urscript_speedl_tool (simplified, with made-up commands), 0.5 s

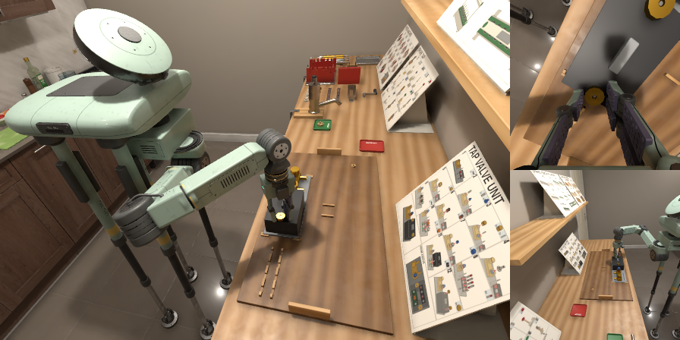R 0 627 601, 0 100 0, 96 0 29, 33. Base. Camera 727, -7 60 80, 99 12 0

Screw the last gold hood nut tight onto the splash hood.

speedl(in_tool([0.000, 0.000, 0.001, -0.01, 0.01, -1.58]), a=5)
rq_move(229)
set_base([0.000, 0.000, 0.000])
